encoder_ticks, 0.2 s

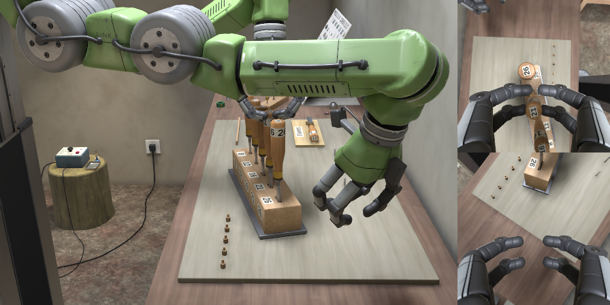R joints 14 37 37 19 141 138 81, 594 -268 142, -20 28 -94, 81 58 0, 27, tips 18 -22 131, 18 21 131, -18 21 130, -18 -22 131. L joints -22 -3 59 66 140 148 152, 481 -51 210, 0 -34 -94, -100 -2 0, 7, tips 18 13 128, 18 -10 126, -18 -18 130, -18 18 130. Torso joints 802. Base. Camera 472 -993 535, -7 92 -38, 100 6 -3
2207,2465,2474,2261,3655,3613,2965,27,18,-22,131,18,21,131,-18,21,130,-18,-22,131,1795,2013,2718,2804,3636,3734,3782,7,18,13,128,18,-10,126,-18,-18,130,-18,18,130,802,0,0,2048

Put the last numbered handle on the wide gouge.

2207,2465,2474,2261,3655,3613,2965,27,18,-22,131,18,21,131,-18,22,131,-18,-22,131,1795,2012,2710,2810,3642,3726,3787,7,18,13,128,18,-10,126,-18,-8,126,-18,8,126,802,0,0,2048
